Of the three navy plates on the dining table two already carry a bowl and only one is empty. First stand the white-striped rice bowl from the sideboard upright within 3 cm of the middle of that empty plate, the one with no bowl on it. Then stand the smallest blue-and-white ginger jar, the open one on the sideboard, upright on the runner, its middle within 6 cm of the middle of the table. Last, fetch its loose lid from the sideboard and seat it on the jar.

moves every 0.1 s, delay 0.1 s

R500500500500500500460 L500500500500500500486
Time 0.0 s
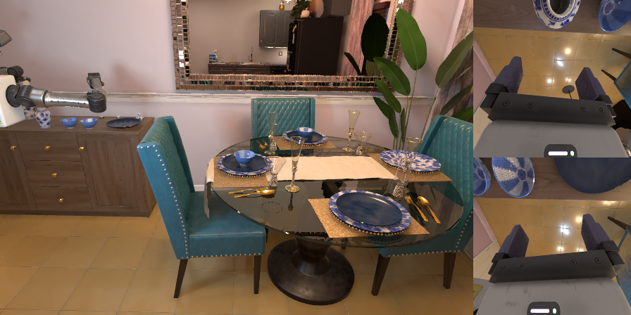C523 R244617778486597520598511515094e281600698 L115609779511599508599490487094e030572763

R499501501501500501460 L500501501502500500500
R498502503504501502460 L501502503504501500500
R496505506507501504460 L501504506508501499500
R494508510509502506465 L502506509512501499500
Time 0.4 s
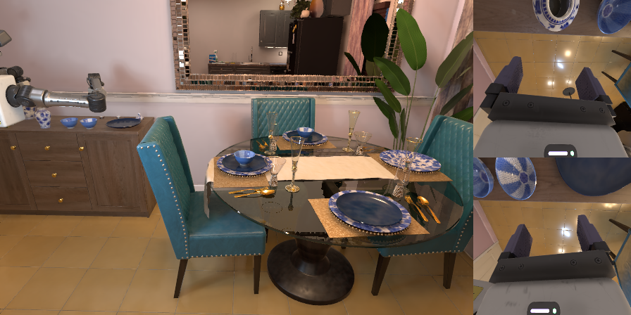C523 R243618779485596523598512515080e281600697 L115610780511599511599491486094e030572763

R491512513511502508500 L502509512514501500500
R490516515513503509500 L502510514516501500500
R488521518514503509500 L503511514517501499500
R486525520514503509500 L503512514517502499500
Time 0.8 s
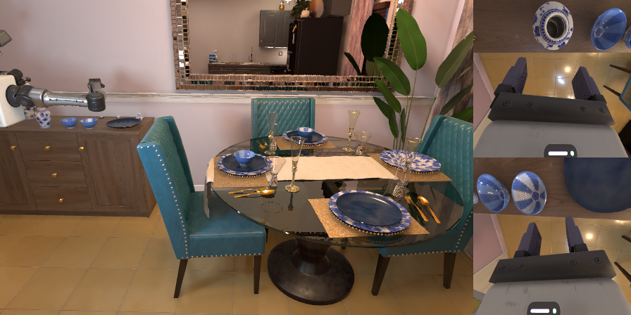C523 R240623784476589538597520515045e282598692 L116613785512594531598494483080e030573763

R483530522513503508500 L503512515518502499500
R482536523512502507500 L503513517518502499500
R483537521509502506500 L503515517516502499500
R485533518506501504500 L503517516514501499500
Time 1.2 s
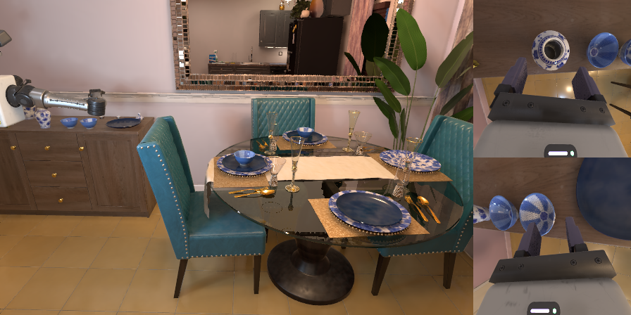C523 R233636793467577555594529516045e281606693 L118619791514583554598497479080e030577763

R488526513503501502500 L504516514510501499500
R493518509 L503513512506501500500
R496510504 L502508508503500500500
hold
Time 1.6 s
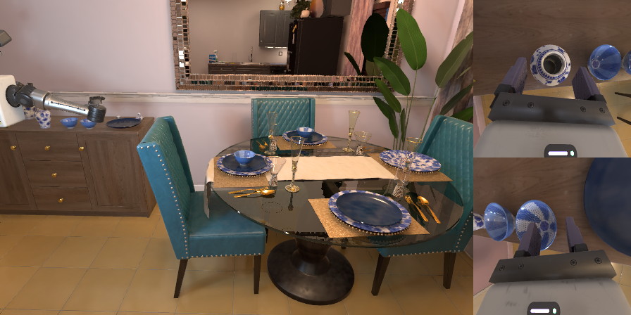C523 R227648799465572560593532516045e277617697 L119626798515573567597500477080e031583765

R500501500 L500501500
hold
hold
R499502503 L501501503
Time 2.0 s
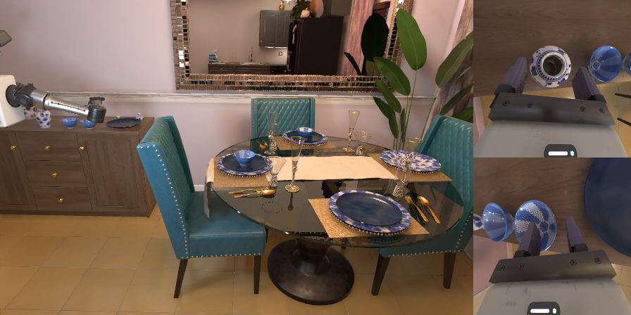C523 R227649799465572560594532516045e277618697 L119627798515573567597500477080e031584765

R497506507 L504503508
R495511511 L506506513500501500500
R493516513 L506509516
R493517510 L505512513
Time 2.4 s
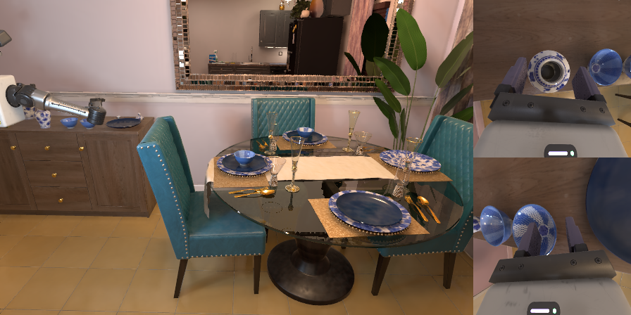C523 R225652803465572560594532516045e275622700 L121628803516573567597500477080e032585765

R494516505 L503514506
R496514501 L502514501
R497512499 L500512499
R497507499 L499507500
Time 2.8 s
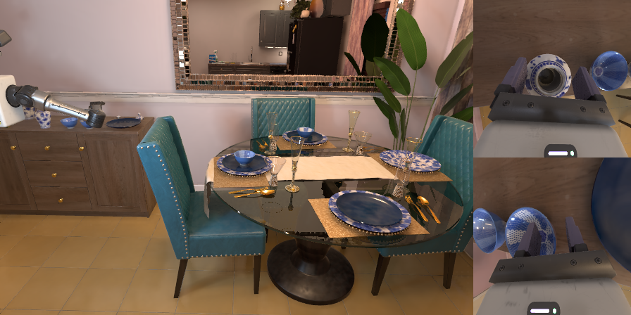C523 R223659805465572560594532516045e272627702 L122634805516573567597500476080e034588766

L499503500
hold
R501500500500500500492 L500500500500500500492
hold
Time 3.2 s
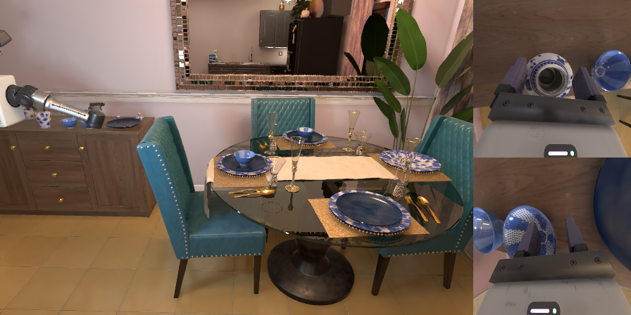C523 R222660805465572560594532516045e272628702 L122636805516573567597500477080e034590766

R500500500
hold
R500500500500500500492 L500500500500500500492
hold
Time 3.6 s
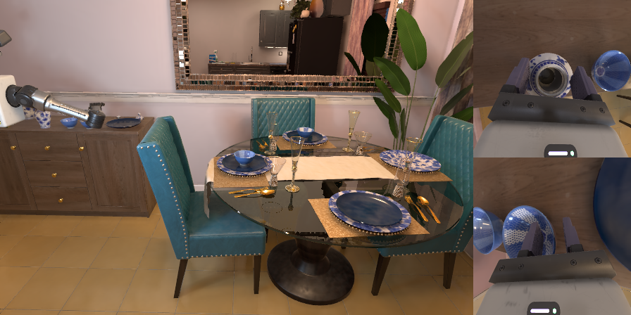C523 R223660805465572560594532516032e272628702 L122636805516573567597500476068e034590766

R500500500500500500492 L500500500500500500492
hold
R500500500500500500492 L500501500500500500492
hold
